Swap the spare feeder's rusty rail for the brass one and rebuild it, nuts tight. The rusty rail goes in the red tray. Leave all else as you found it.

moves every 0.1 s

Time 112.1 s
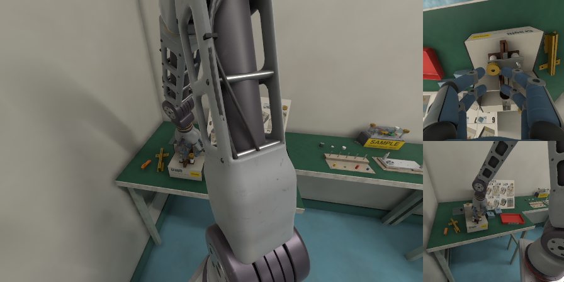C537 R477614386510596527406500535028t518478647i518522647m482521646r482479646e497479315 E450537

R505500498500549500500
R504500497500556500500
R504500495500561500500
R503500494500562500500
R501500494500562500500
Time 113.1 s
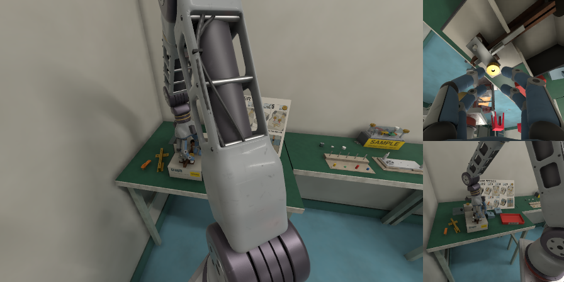C537 R478614379518596478578500563028t518478647i518522647m482521646r482479646e492488330 E450537

R494500497500562500500
R494500498499561500500
R495500499500561500500
R494500501500562500500
R494500502500562500500
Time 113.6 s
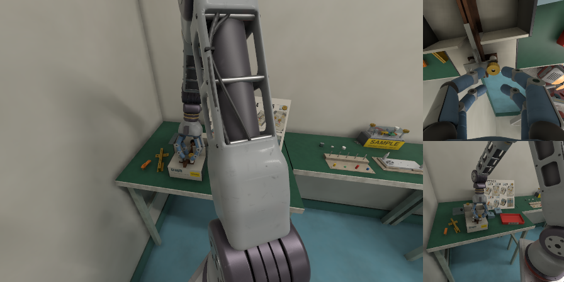C537 R474614379488596474591500459028t518478647i518522647m482521646r482479646e499487331 E450537

R495500504500562500500
R496500505500561500500
R497500505500561501500
R498502505500555501500
R499504504500545500500
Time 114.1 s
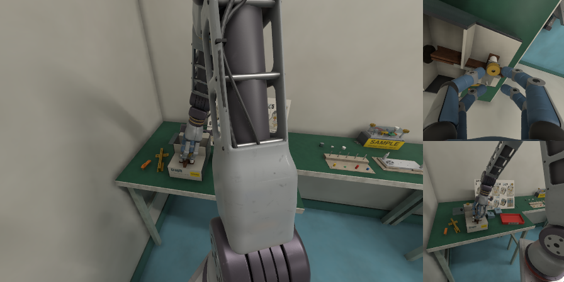C537 R472614382470595497511501401028t518478647i518522647m482521646r482479646e504483324 E450537

R499505503500528500500
R500502501500512500500
hold
hold
R500500500500499500500t500501500i500498500
R500500500500498500500t500505500i500495500m500496500r500504500
